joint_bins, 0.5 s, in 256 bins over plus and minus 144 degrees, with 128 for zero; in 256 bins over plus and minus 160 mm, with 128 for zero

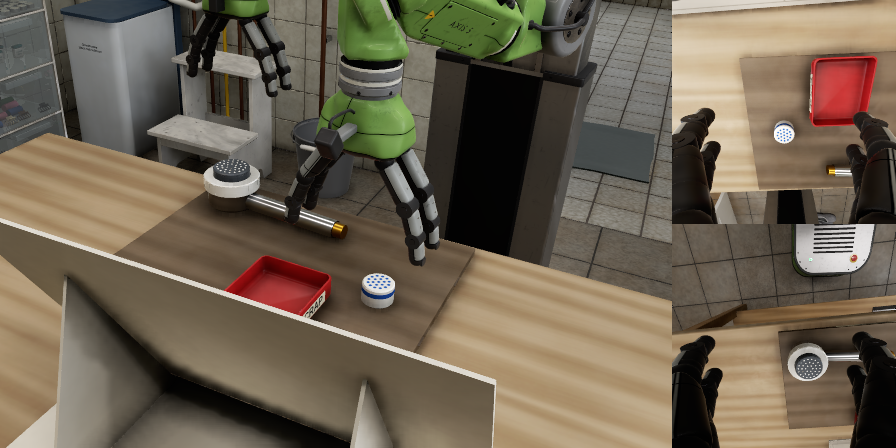R joints 19 -43 72 88 108 161 -1, 349 -293 1037, 0 0 -100, 0 100 0, 126, tips 18 -74 147, 18 74 147, -18 74 147, -18 -74 147. L joints -16 41 -3 72 125 141 -129, 599 53 1010, 0 0 -100, 0 -100 0, 126, tips 18 74 147, 18 -74 147, -18 -74 147, -18 74 147. Torso joints 845. Base. Camera 1170 334 1383, -76 -41 -51, -50 87 4

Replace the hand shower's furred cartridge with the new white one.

128 127 128 129 128 128 128 255 128 128 128 128 128 128 128 128 128 128 128 128 128 127 128 129 127 129 127 255 128 128 128 128 128 128 128 128 128 128 128 128 128 128 128 128
